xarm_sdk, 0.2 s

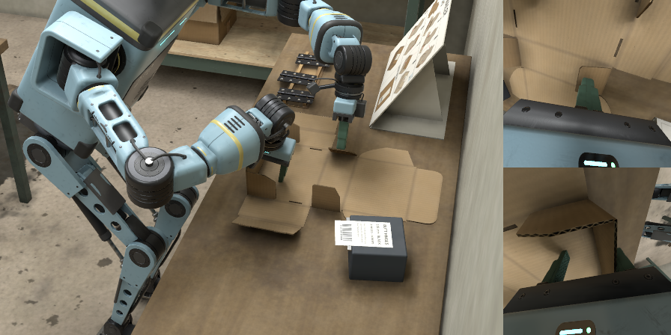R 464 -146 22, -16 25 -95, -99 -6 15, 70. L 614 -16 52, 1 -26 -96, -7 96 -26, 0. Base. Camera 920 -1525 1119, -27 75 -60, 94 34 0
right.set_servo_cartesian([463.8, -146.3, 22.3, 170.8, 15.0, -89.1])
right.set_gripper_position(538)
left.set_servo_cartesian([613.7, -16.5, 52.3, -164.8, -0.5, -175.9])
left.set_gripper_position(0)
base.move(0.0, 0.0, 0.0)

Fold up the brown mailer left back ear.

right.set_servo_cartesian([460.9, -146.9, 8.4, 168.0, 14.7, -89.6])
right.set_gripper_position(542)
left.set_servo_cartesian([615.9, -32.9, 22.2, -162.2, -0.5, -176.0])
base.move(0.0, 0.1, 0.0)
